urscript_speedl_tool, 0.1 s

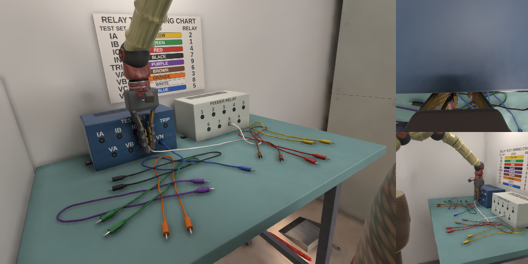R -179 256 657, 0 100 -1, 85 1 53, 10. Base. Camera 309, -2 32 95, 100 7 0

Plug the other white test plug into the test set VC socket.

speedl(in_tool([0.015, 0.000, -0.006, 0.00, 0.00, 0.00]), a=5)
rq_move(255)
set_base([0.000, 0.000, 0.00])
